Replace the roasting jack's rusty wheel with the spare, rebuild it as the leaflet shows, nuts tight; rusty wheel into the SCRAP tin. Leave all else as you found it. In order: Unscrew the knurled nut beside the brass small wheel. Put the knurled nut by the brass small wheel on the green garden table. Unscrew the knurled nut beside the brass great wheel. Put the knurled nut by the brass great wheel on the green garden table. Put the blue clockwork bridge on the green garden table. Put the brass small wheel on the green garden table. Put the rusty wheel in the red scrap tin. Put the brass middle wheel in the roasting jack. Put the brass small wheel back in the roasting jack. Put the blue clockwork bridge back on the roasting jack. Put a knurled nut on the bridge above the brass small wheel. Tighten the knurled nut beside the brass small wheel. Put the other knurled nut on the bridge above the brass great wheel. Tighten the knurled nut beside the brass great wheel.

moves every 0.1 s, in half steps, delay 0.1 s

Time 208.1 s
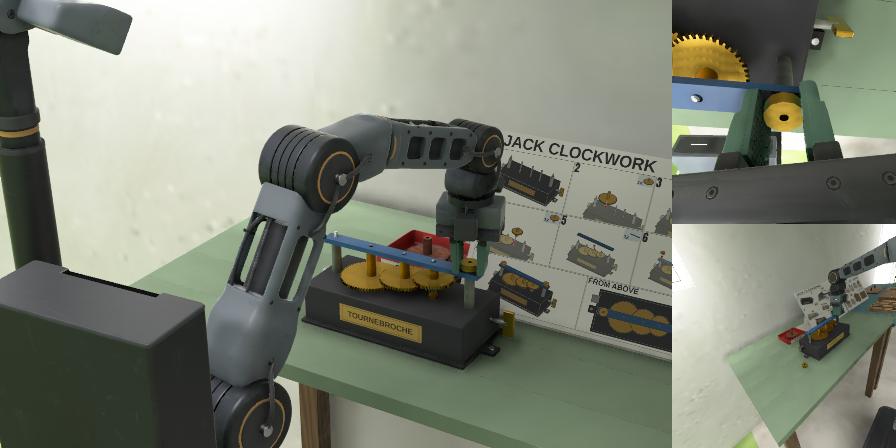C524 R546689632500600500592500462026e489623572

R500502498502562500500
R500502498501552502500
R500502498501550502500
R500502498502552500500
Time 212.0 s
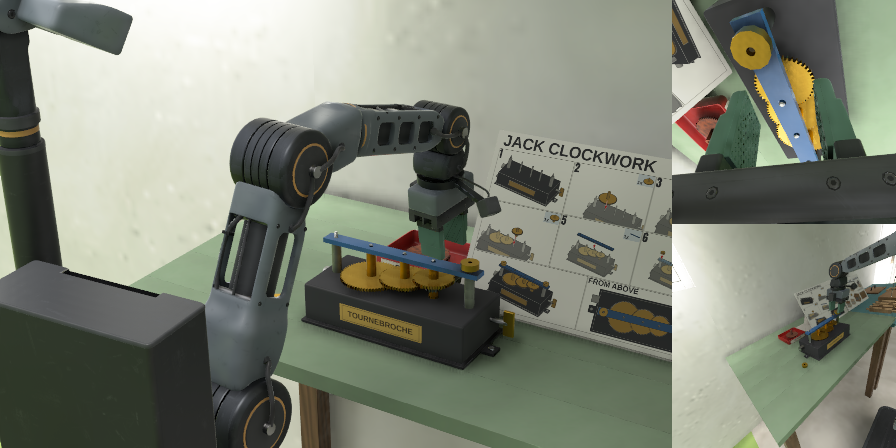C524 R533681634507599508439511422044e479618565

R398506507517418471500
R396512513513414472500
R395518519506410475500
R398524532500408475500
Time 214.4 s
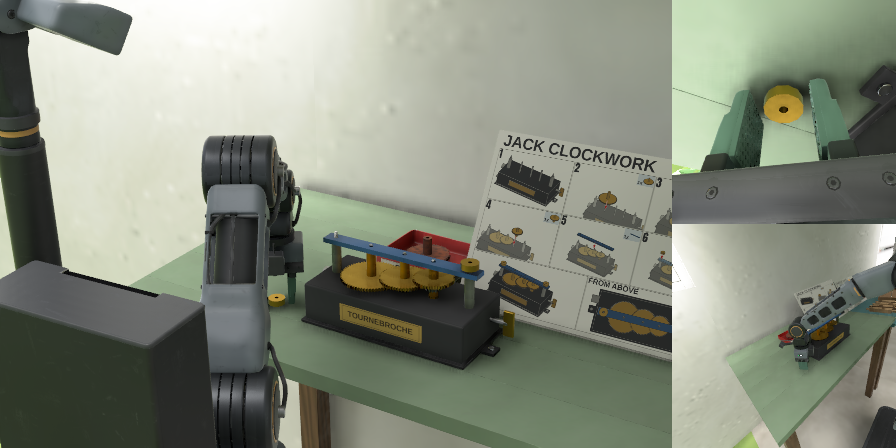C524 R470721670500600500600500504034e466632595

R500506500500500500500
hold
hold
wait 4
R500480500500494500500
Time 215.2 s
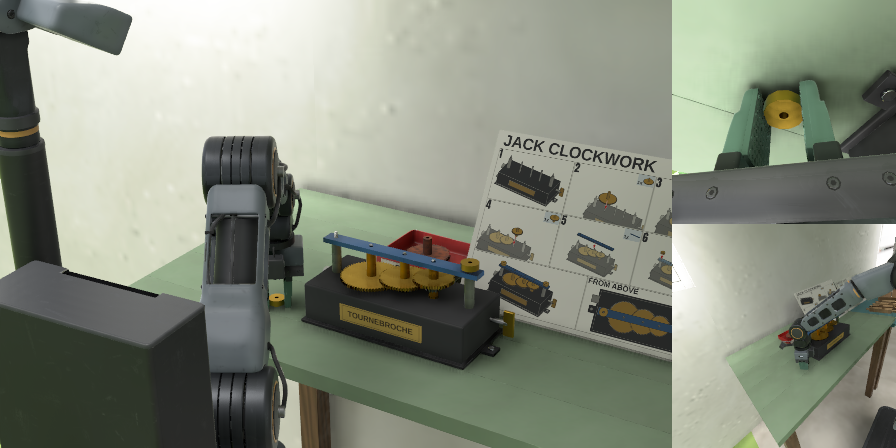C524 R470721670500600500600500504026e466633596

R500456500500482500500
R502438499500452500500
R506434499500420498500
R508436500500404498500
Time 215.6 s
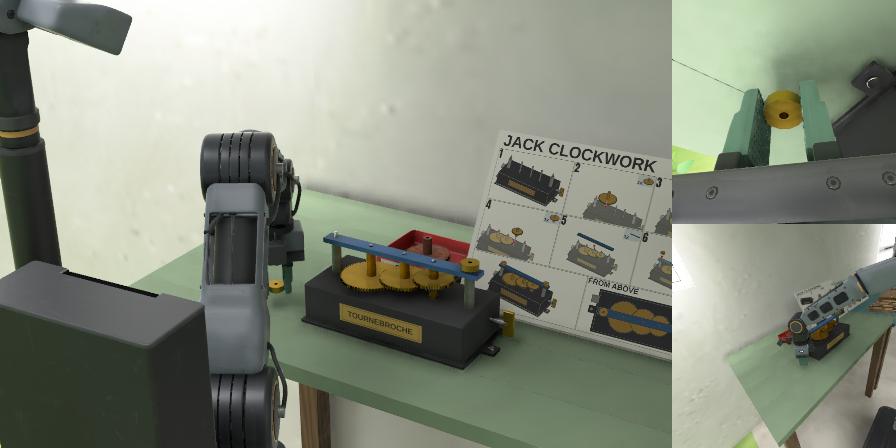C524 R470713670500600500597500522026e466630593

R511442498500398500500
R515446497500398500500
R517446496500398498500
R521446497500398498500
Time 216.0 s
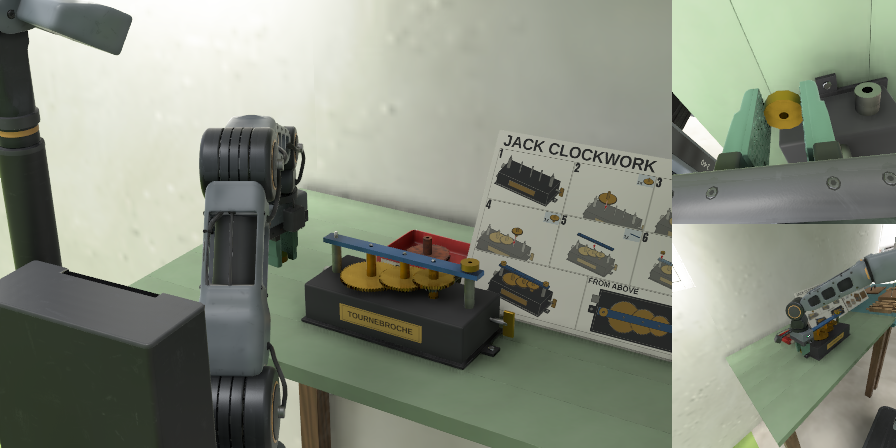C524 R472700670499600500556500583026e467627589

R526450496499398498500
R532454495498398500500
R538454494500398500500
R545460492500398500500
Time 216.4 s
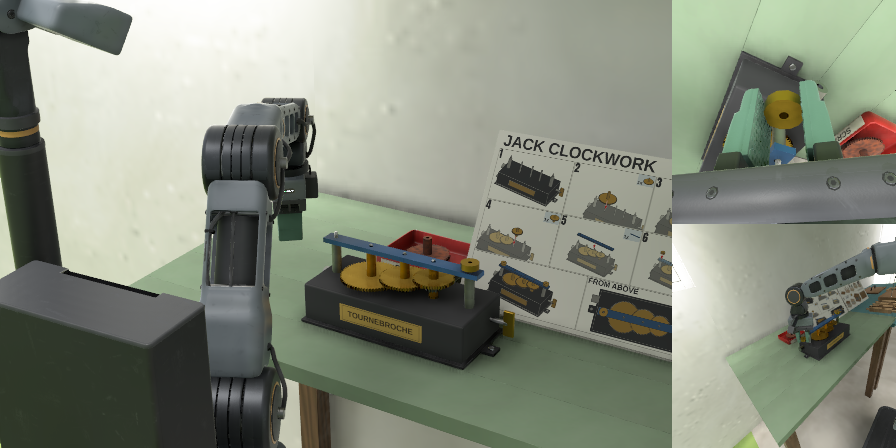C524 R478688669500600499482501598026e468626587

R552468489500400498500
R558480489500414498500
R560490489500432500500
R545502492500462500500
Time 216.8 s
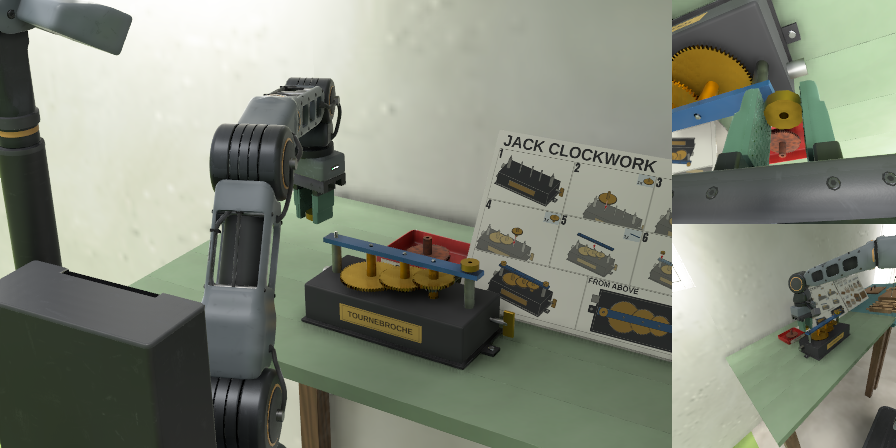C524 R489681667500600500422500562026e472625585

R526510496500486500500
R509510498
hold
hold
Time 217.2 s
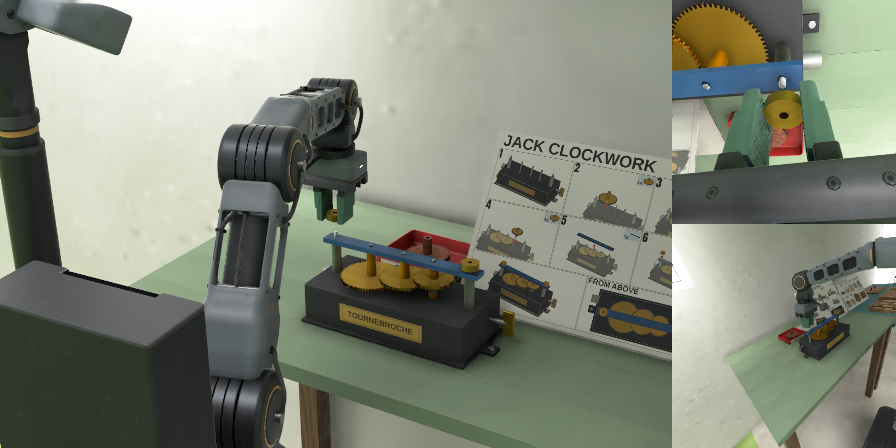C524 R495681666500600500412500547026e474626585

hold
R502510500
R502520499
R502522499
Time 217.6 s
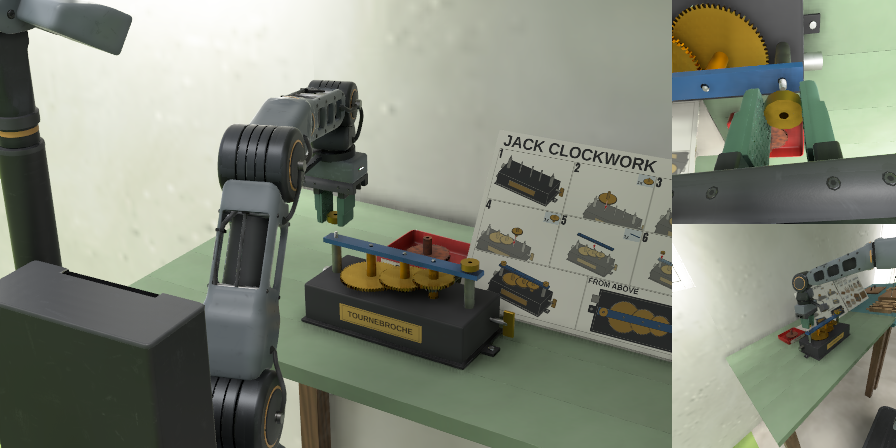C524 R496683666500600500412500547026e474626585

R500518500
R500518500
R500518500
R500512500
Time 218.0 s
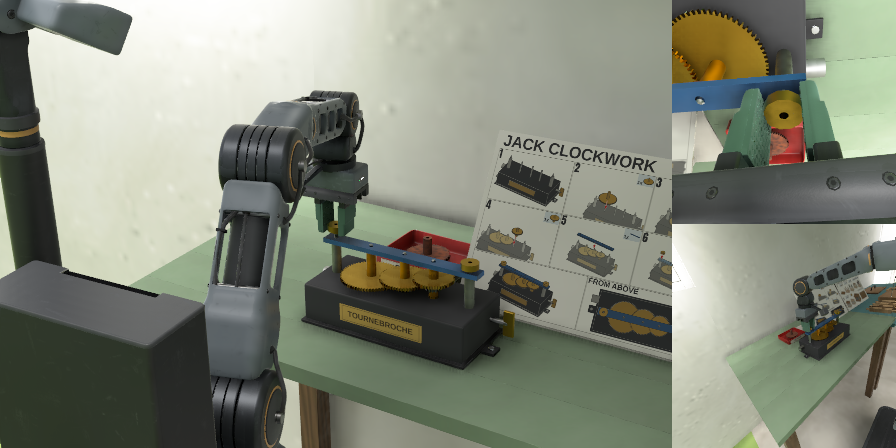C524 R496687666500600500412500547026e474626585

hold
hold
R502502500500546498500
R502502500500592498500
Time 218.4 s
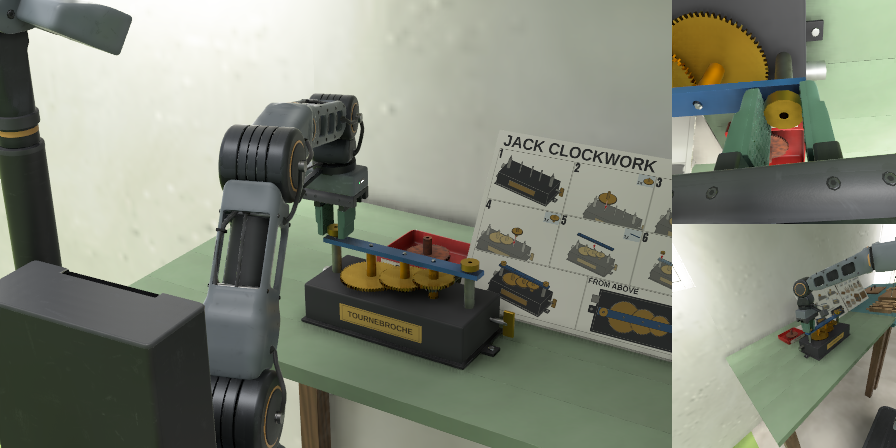C524 R496687666500600499414500551026e474626586

R502502500500608500500
R502502500500610500500
R502502500500610500500
R502502500500610500500
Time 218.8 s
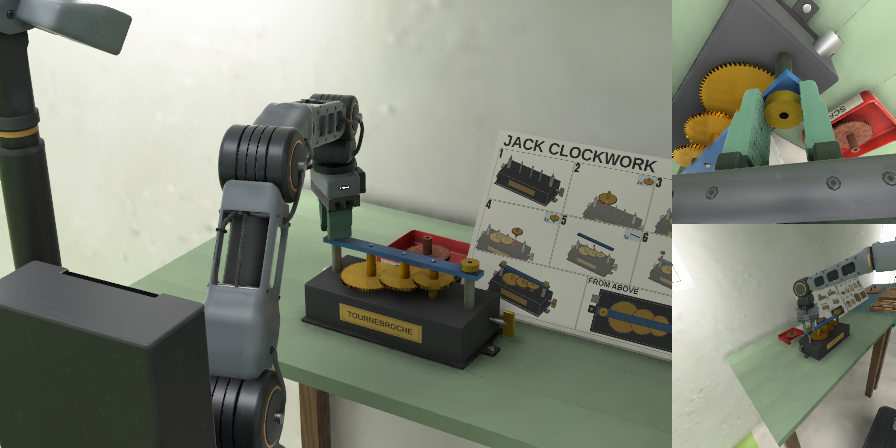C524 R496688666500600500478500598026e474626586

R502502499500612500500
R502502499500612500500
R500502498500610500500
R500502498500610500500
